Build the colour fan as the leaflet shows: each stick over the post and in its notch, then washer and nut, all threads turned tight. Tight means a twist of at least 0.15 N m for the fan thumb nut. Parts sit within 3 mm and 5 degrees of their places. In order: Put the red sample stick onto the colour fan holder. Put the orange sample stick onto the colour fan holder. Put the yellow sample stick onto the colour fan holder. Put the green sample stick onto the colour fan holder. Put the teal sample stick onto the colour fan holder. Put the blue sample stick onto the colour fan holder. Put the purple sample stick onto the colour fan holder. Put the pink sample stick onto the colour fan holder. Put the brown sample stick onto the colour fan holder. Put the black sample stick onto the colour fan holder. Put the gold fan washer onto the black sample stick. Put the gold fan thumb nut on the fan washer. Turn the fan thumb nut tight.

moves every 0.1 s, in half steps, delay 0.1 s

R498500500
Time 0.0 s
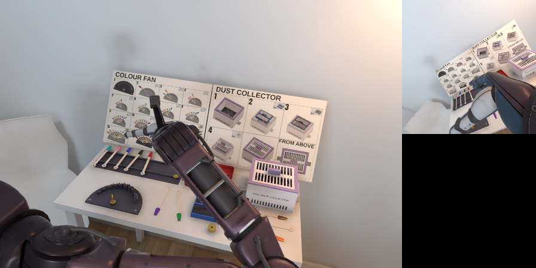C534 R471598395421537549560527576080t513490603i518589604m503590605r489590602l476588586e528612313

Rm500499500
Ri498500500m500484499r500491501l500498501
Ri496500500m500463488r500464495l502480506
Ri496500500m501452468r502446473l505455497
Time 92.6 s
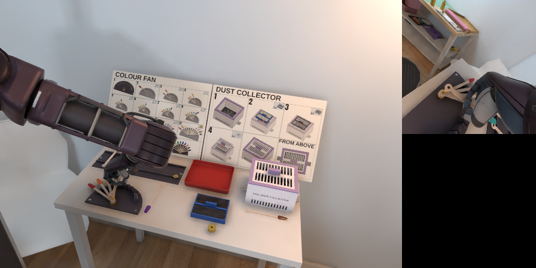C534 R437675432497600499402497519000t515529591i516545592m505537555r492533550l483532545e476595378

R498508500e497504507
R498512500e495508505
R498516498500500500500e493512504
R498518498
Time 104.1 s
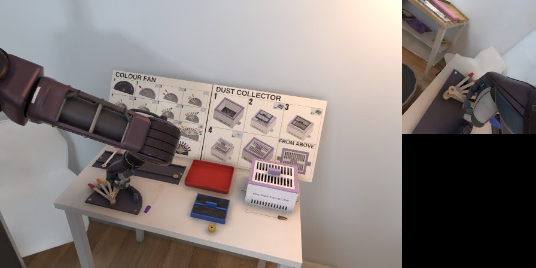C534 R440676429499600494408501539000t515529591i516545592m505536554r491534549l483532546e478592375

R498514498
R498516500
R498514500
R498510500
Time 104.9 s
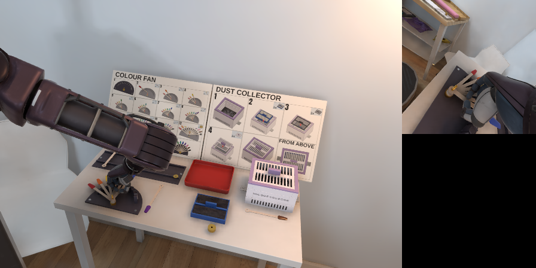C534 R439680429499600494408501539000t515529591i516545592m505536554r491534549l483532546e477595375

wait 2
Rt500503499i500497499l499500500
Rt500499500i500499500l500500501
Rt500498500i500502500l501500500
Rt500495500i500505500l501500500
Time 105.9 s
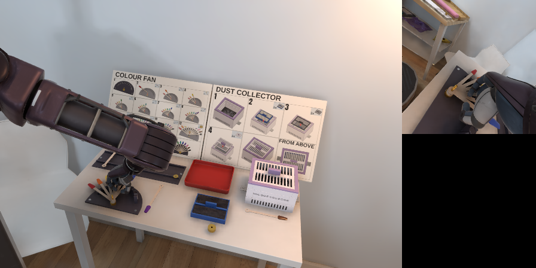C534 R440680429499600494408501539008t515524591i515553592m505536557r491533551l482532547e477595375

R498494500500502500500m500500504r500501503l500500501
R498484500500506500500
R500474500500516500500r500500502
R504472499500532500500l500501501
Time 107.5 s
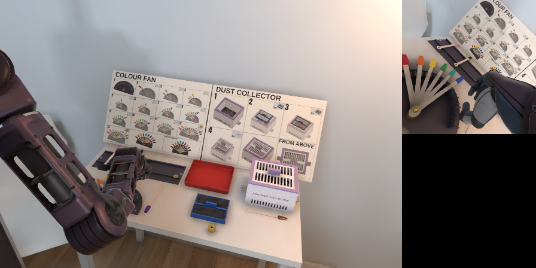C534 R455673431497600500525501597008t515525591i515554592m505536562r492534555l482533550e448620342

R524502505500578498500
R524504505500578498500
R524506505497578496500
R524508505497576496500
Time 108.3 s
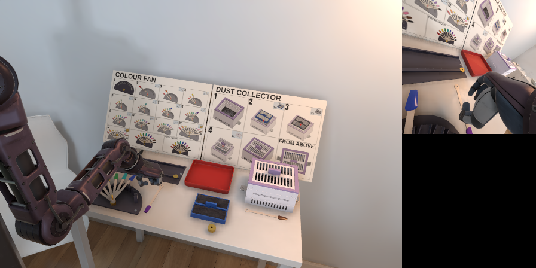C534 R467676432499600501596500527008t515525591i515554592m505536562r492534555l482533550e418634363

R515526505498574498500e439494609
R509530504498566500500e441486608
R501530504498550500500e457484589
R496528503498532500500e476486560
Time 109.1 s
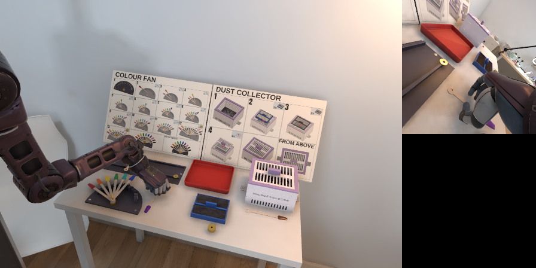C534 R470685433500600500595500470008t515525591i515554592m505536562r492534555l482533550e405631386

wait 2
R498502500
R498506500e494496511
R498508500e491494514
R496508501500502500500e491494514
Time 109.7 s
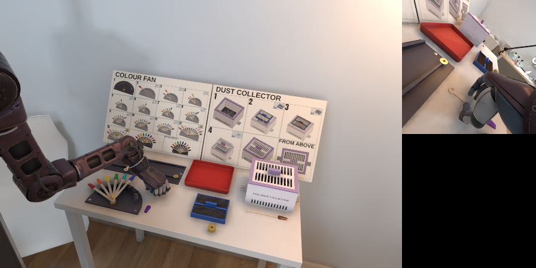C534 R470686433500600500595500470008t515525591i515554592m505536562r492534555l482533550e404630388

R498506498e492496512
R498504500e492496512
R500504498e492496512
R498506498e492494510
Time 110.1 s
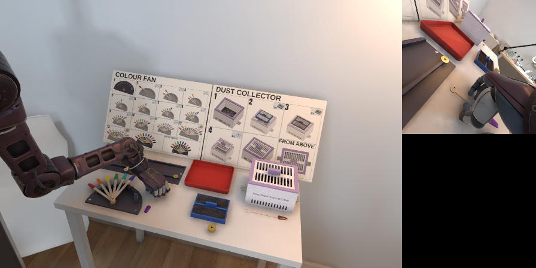C534 R470687433500600500595500469008t515525591i515554592m505536562r492534555l482533550e403629390

R498498498e502500500
Ri500501500
hold
hold
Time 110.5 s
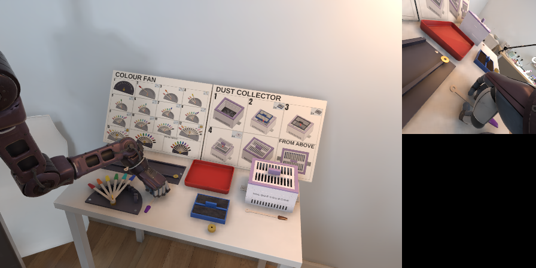C534 R470687433500600500595500469008t515525591i515554592m505536562r492534555l482533550e403629389

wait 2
Rt500503500i500497500
Rt500505500i500495500
hold
Ri501495500
Ri501495500
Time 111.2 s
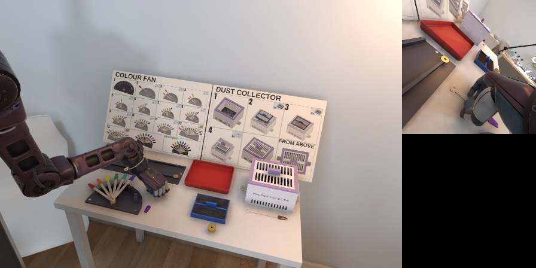C534 R470687433500600500595500469001t515529591i515549592m505536562r492534555l482533550e403629389

Rt500502500i501495500
Rt500503500i500495500
Rt500499499i500499499
R498502500t500502498i500497498m500500499r500500499l501500499
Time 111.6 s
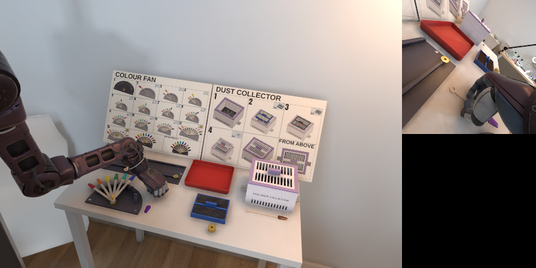C534 R470686433500600500595500469000t514529591i516546593m505536562r492534555l482533550e403629389

Rt501505496i501495496m500500497r500500497l501500498
R500502500
R500502498i501495498m500500497l501500498
Rm500500497r500500498l500500498
R498502498r500500498
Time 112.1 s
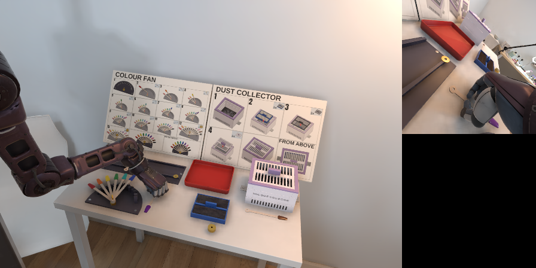C534 R470687433500600500595500469000t515529590i516545591m506536558r492534552l483533547e403629390

Rm500500497r500500498l500500498
hold
Rm500500497r500500498l500501498
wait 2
Ri500496498m500501499r500500498l501499500
hold
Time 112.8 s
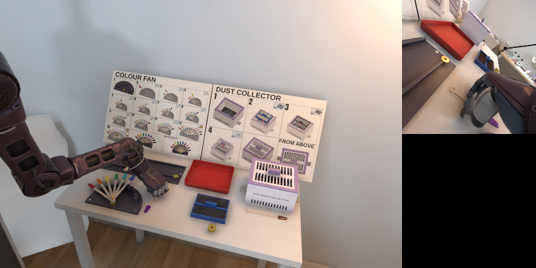C534 R470687433500600500595500469000t515529590i516545591m506537553r492534548l482533545e403629390

hold
Ri501496498
Rl501499501
Ri501497499
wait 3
R498496500
R498492500e491496508
R500486498e486494513
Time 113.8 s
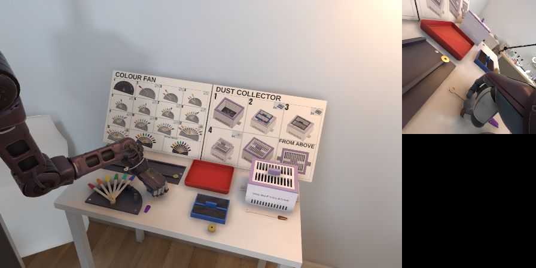C534 R470687434500600500595500469000t515529590i516546592m506537553r492534548l483532545e402629390

R500482498e482492514
R498478498e484494513
R498480498e486494511
R500486498e491496508
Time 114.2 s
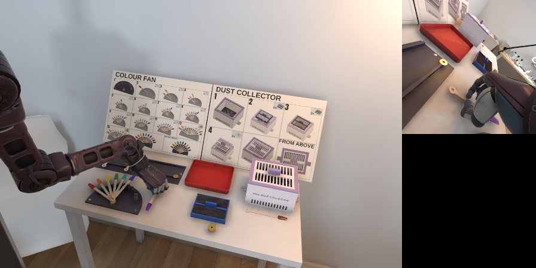C534 R470683434500600500595500469000t515530590i516546592m506537553r492534548l483532545e399628392

Rt501504498
hold
hold
hold
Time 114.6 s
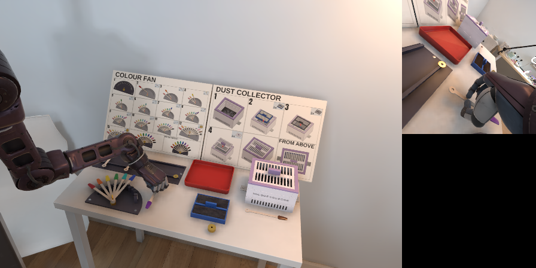C534 R470682433500600500595500469000t515530590i516546592m506537553r492534548l483532545e399628393

R498498498
Re509504492
Re522510477
Re536516466
Re543516462
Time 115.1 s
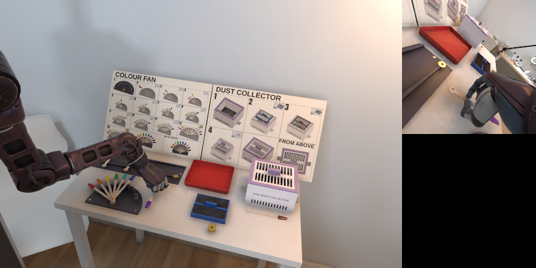C534 R470682433500600500595500469000t515530590i516546592m506537553r492534548l483532545e402629389

R500496498500492500500e541516459
R498490498500482500500e526512460
R494482499500466498500e513512454
R491474498501452496500
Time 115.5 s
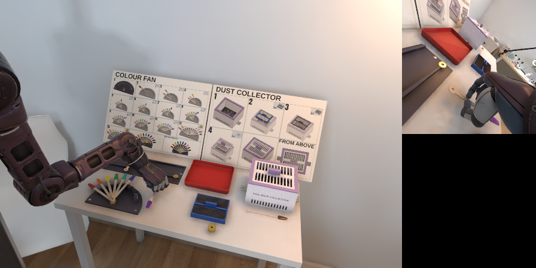C534 R470681433501600500597499476000t515530590i516546592m506537553r492534548l483532545e407632381

R489470496501438496500e522512420
R485470495503430495500e554508397
R478476494503426495500e586498384
R474482493503426495500e597486388
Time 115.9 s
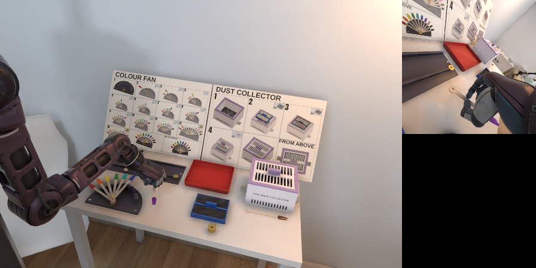C534 R468675433504600501598496518000t515530590i516546592m506537553r492534548l483532545e416634363

R472486492503424495500e604472399
R472488493504424497500e602460412
R472490493504426499500e617444425
R472492493506424499500e637424439
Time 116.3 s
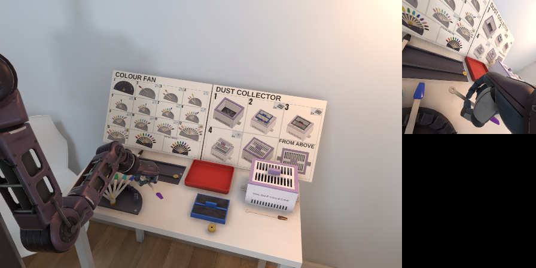C534 R462673432506600505577492563000t515530590i516546592m506537553r492534548l483532545e436627345

R472496492506426499500e643410460
R472498492506424501500e624412477
R472498492506424501500e599420494
R472498493506424501500
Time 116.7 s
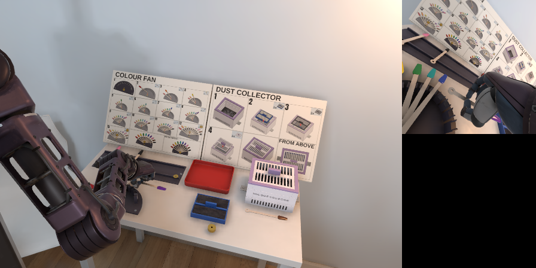C534 R457672430503599511537489592000t515530590i516546592m506537553r492534548l483532545e459611339

R470498494506424501500
R473500495507424503500
R473500495505426503500
R473498495505426503500
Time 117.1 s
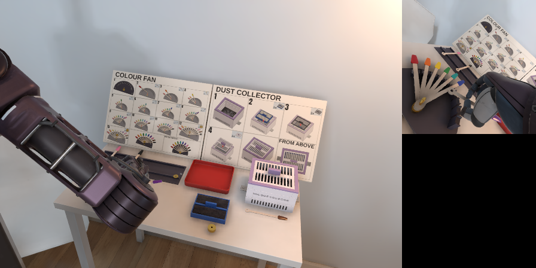C534 R452672429496599515488485598000t515530589i516546592m506537553r492534548l483532545e476594348

R473498497505434503500
R478498501505446503500e527456574
R480498500503458504500e512478549
R478500494500458502500e505490536
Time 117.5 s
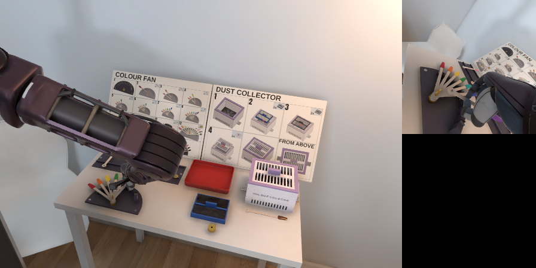C534 R447672429489598515454482587000t515530589i516546592m506537553r492534548l483532545e482585360

R478500492500458502500
R479500496500460502500l500499500
R484504499500468502500
R490506500
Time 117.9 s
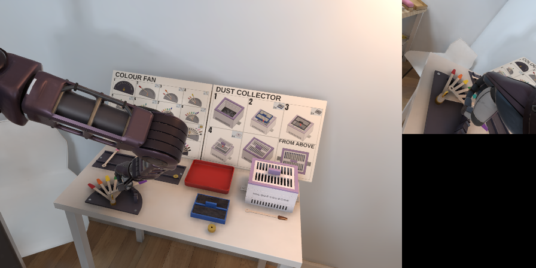C534 R443672427483598511430480568000t516533588i517543591m506537553r492534548l483532545e483583369

R494504501
hold
hold
hold
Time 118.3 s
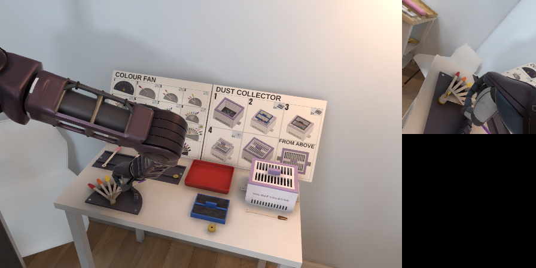C534 R442673427482598511427480566000t516533588i517543591m506537553r492534548l482531545e482584369

hold
hold
hold
hold
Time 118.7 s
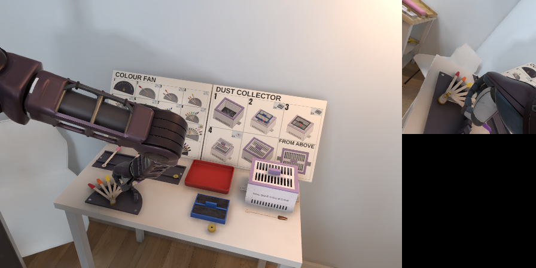C534 R442673427482598511427480566000t516533588i517543591m506537553r492534548l482531545e482584369

hold
R496500499 B500500499
R492500500500498500500 B500499498
R488498500 B500498496
R486498503500498500500 B500497494
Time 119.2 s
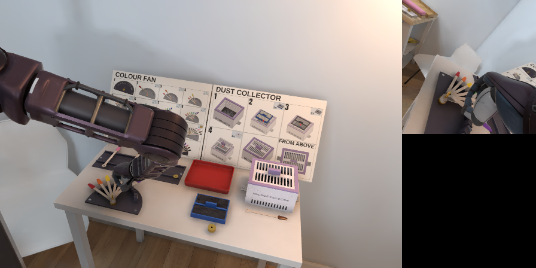C534 R442673427482598511427480565000t516533588i517543591m506537553r492534548l482531545e483584369

R482500502500498500500 B500497493
R478500502500496500500 B500497492
R474500501500494500500 B499496490
R472498502 B499495489
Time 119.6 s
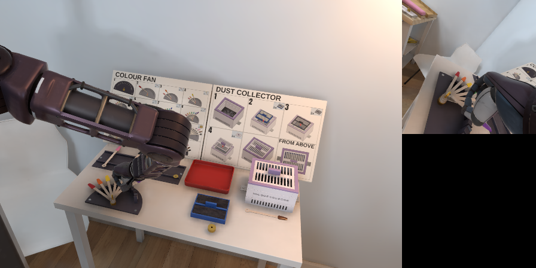C534 R442673427482598511427480565000t516533588i517543591m506537553r492534548l482531545e484584369

R470500502500494500500 B500494488
R468500505500494500500 B500494486
R464500505500494500500 B499494485
R462498504500494500500 B499494484
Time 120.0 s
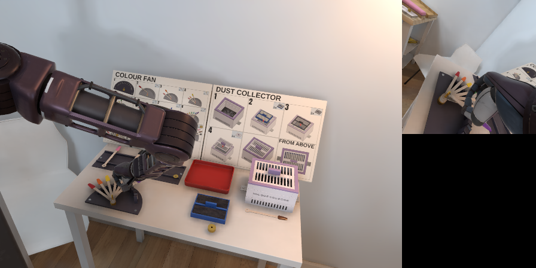C534 R443673427482598511427480566000t516533588i517543591m506537553r492534548l482531545e488585370

R460498502500492500500 B500493483
R456498503500492498500 B500492481
R454500505500492498500 B499491480
R452500506500492500500 B499491480
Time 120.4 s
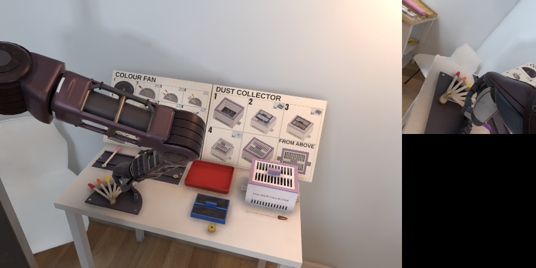C534 R443673427483598511427480566000t516533588i517543591m506537553r492534548l482531545e493585372

R452500504500490500500 B499491479
R448498505500490500500 B499491478
R446498505500490500500 B499490477
R446498505500490500500 B499490476
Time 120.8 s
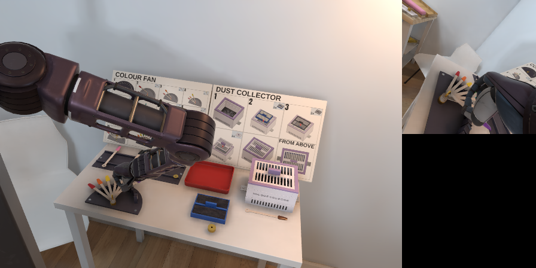C534 R443673427483598511427480566000t516533588i517543591m506537553r492534548l482531545e497586373

R444500505500490500500 B499490476
R444500505500490500500 B499490475
R442498506500490500500 B499489475
R442498506500488500500 B499489475
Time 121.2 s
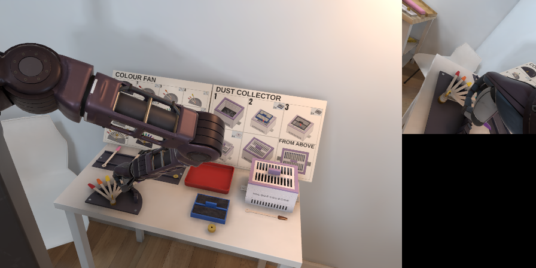C534 R443673427483598511428480566000t516533588i517543591m506537553r492534548l482531545e503589376

R442500506500488500500 B499489475
R440500504500488500500 B500489474
R440498504500490500500 B500489474
R442498506498490500500 B499490475
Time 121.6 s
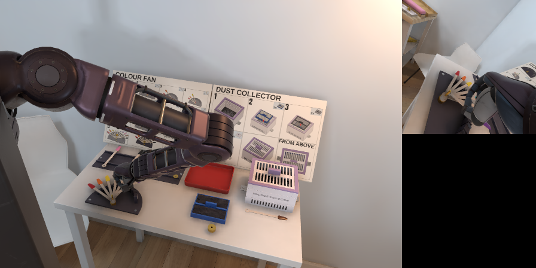C534 R443673427483598511428480566000t516533588i517543591m506537553r492534548l482531545e508591379

R442498506498490500500 B498489475
R444498505500488500500 B499489475
R444500505500488502500 B499489475
R444500505500488502500 B499490475
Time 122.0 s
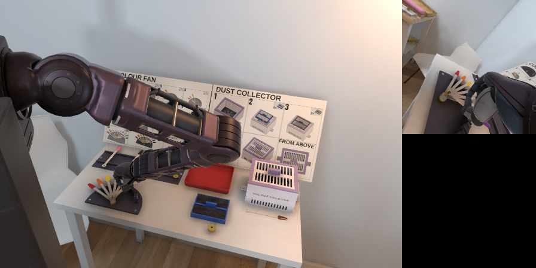C534 R443673427483598511428480566000t516533588i517543591m506537553r492534548l482531545e513593381

R446500505500490500500 B499490476
R445498503500490500500 B500490477
R448498505500492500500 B499491478
R450498506500490500500 B499491478
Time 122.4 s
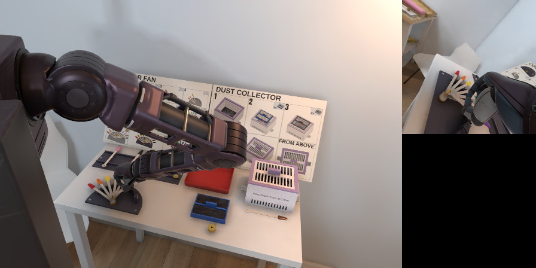C534 R444673427482598511428479566000t516533588i517543591m506537553r492534548l482531545e516597381

R450500504500490500500e481510537 B499491479
R454500503500492500500 B500491480
R456500505500492500500 B499492481
R458500505498492500500 B499493482
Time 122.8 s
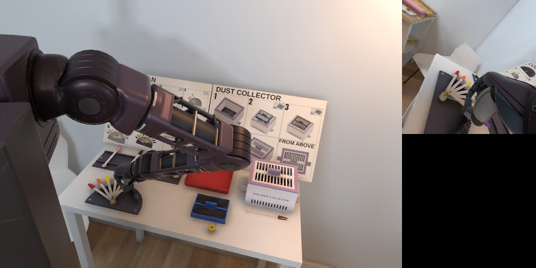C534 R444673427482598511428479566000t516533588i517543591m506537553r492534548l482531545e519599382

R460498504500492500500 B499493483
R462498504500494500500 B500493484
R466500503500494500500 B500494485
R470500504500494500500 B500494487
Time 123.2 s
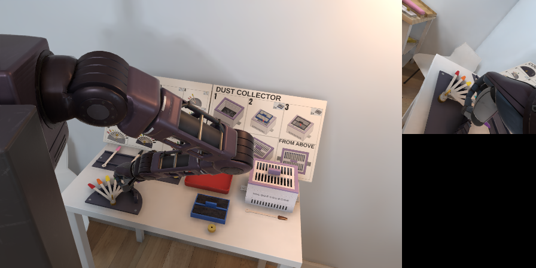C534 R444673427482598511428479566000t516533588i517543591m506537553r492534548l482531545e520602382

R472500502 B499495488
R476498503500496500500 B499496490
R478500501500496500500 B500496491
R480500502500496500500 B500496492
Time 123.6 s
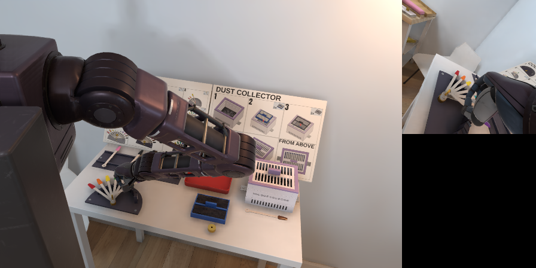C534 R444673427482598511428479566000t516533588i517543591m506537553r492534548l482531545e521603381

R484500503 B500497493
R488500500500498500500 B500498495
R490498500 B500499497
hold
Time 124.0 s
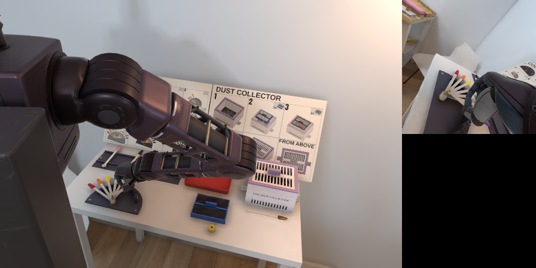C534 R444673427482598511428479566000t516533588i517543591m506537553r492534548l482531545e522604381

hold
hold
hold
R496504503494500491500t499495503i499508501m500499506r500500505l500501504
R495508507489502484500
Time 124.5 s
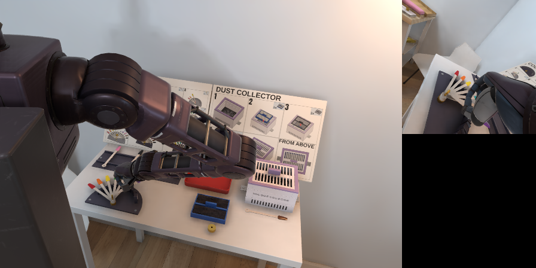C534 R444673427482598511428479566000t516533588i517543591m506537553r492534548l482531545e522604381

R494510509483502479500t499496502l500501504
R494512509483502479500i499502500m500500505r500499502l500501502
R495512507483502477500r500500502
R495512507483502477500
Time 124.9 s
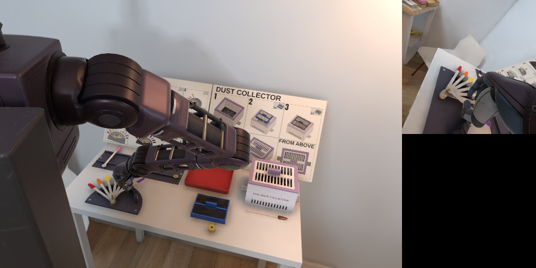C534 R443675429496600501427496569002t515529591i515551592m506536561r492533553l482532550e518603391

R495510507483502477500
R493510507484502481500r500500501
R495506505489500488500
hold
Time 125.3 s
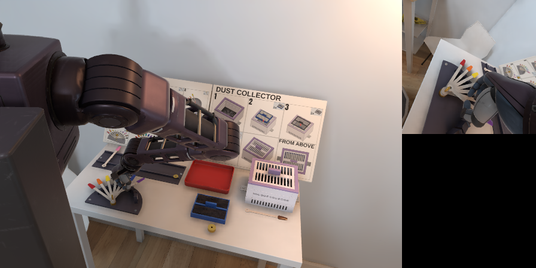C534 R443677430510599490429514569002t514528591i515551592m506536562r492533555l482533550e513603397

R498500498500500498500
hold
hold
hold
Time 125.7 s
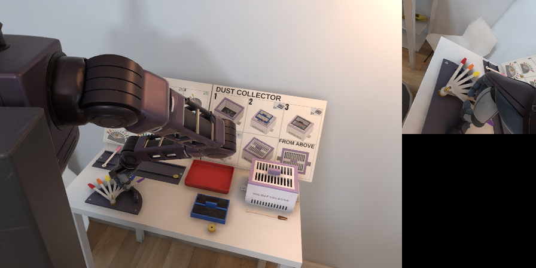C534 R443677430511599489429516569002t514528591i515551592m506536562r492533555l482533550e512603397

hold
hold
R500500498
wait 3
R498502498497500496500
R498506498495500495500
R498510498
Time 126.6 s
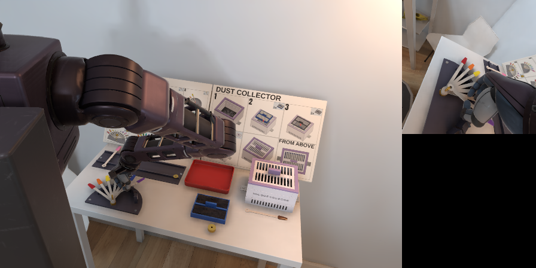C534 R443678429513598488430518569002t514528591i515551592m506536562r492533555l482533550e512603398

R498510498498500498500
R498508498
hold
hold
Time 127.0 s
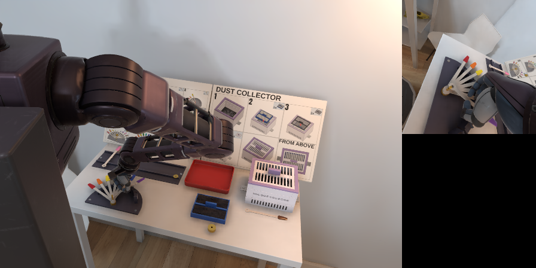C534 R443680429513598487430519568002t514528591i515550591m506536562r492533555l482533550e511604398

hold
Rt500505500i500495500
hold
Ri501495500
Rt500500499i500499499
Rt501502498i501497498m500500499l500500499
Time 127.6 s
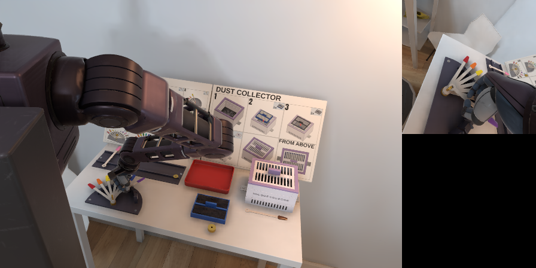C534 R443679429513598487430519568000t514531591i515548592m506536562r492533555l482533550e511604398

Rt501505497i501495497m500500497r500500498l501500498
Rt501505497
Rm500500497r500500497l501500498
Rm500500497l500500498
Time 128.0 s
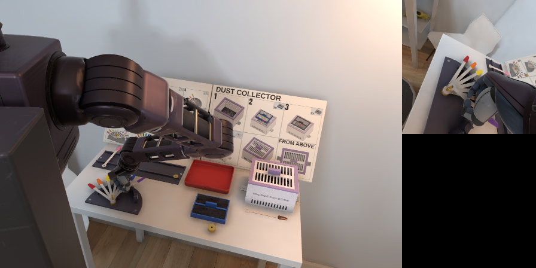C534 R443680429513598487430519568000t515531591i516547591m506536560r492533553l483533548e511604398

Rr500500498l500500498
Rm500500497r500500498l500500498
Rr500500498l501499499
hold
hold
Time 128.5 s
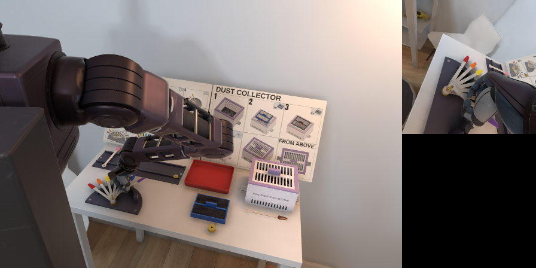C534 R443680429513598487430519568000t515531590i516547591m506536556r492533550l483532546e511604398

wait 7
R498496500
R498494500
R498490500
R498488500
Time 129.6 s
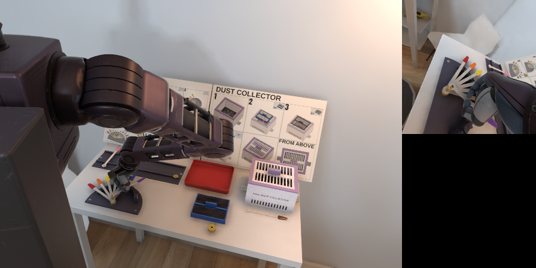C534 R443679429513598487430519568000t515531590i516547591m506536556r492533550l483532546e511603398

R500484500505500505500
R500484498510500508500
R501484496513500512500
R501486496513500514500
